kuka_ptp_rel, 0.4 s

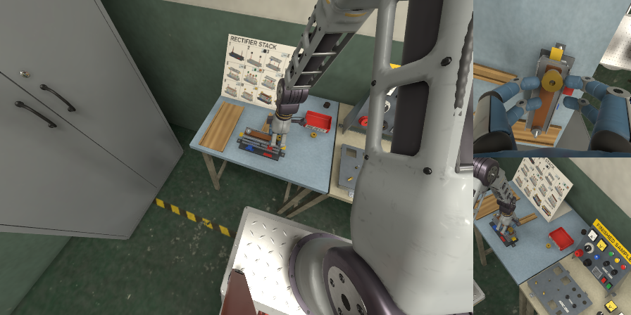R joints -23 43 119 0 18 -171, 631 181 917, 0 0 -100, -97 -23 0, 34, tips 18 -25 131, 18 25 130, -18 25 131, -18 -24 130. Torso joints 548. Camera 187 210 1502, 46 15 -88, 31 -95 0

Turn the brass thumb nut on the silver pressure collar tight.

PTP_REL {A1 -0.02, A2 -0.02, A3 0.02, A4 -0.03, A5 -0.03, A6 -0.10}
GRIP(23.5)
SET_thumb({thumb_x 0.0, thumb_y 7.4, thumb_z 0.0})
SET_index({index_x 0.0, index_y -6.9, index_z 0.0})
SET_middle({middle_x 0.0, middle_y -7.3, middle_z -0.1})
SET_ring({ring_x 0.0, ring_y 6.3, ring_z 0.0})
